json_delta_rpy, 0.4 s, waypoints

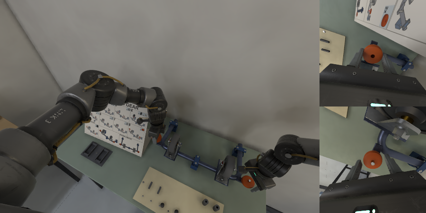R 403 -364 86, 0 0 -100, 94 34 0, 66. L 550 93 117, 0 1 -100, 98 -19 0, 51. Base. Camera 130 12 816, 68 10 -73, 15 -99 0

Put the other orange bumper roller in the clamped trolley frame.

{"right": {"position": {"x": -0.3, "y": 0.0, "z": 65.1}}, "left": {"position": {"x": 0.8, "y": 8.1, "z": -8.0}, "rotation": {"roll": 0.0, "pitch": -0.1, "yaw": 0.0}, "grip": 0.38}}
